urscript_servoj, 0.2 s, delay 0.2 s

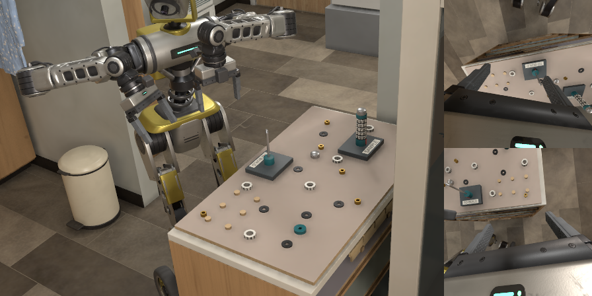R joints 128 73 -108 121 -80 72 18, 429 -253 246, 43 25 -87, 51 -86 0, 110. L joints 106 4 -81 82 -75 102 -99, 401 -48 250, 0 0 -100, 0 100 0, 110. Torso joints 432. Base. Camera 1853 -758 1080, -77 37 -52, 49 87 -10
servoj([2.2393, 1.2766, -1.8772, 2.1111, -1.3965, 1.2620, 0.3163]) # right
rq_move(0) # right
servoj([1.8570, 0.0758, -1.4113, 1.4287, -1.3082, 1.7826, -1.7355]) # left
rq_move(0) # left
set_torso([0.432])
set_base([0.000, 0.000, 0.0000])

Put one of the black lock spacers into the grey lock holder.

servoj([2.2401, 1.2779, -1.8764, 2.1141, -1.3975, 1.2622, 0.3182]) # right
servoj([1.8571, 0.0784, -1.4108, 1.4320, -1.3076, 1.7833, -1.7350]) # left
set_base([0.041, 0.004, 0.2008])
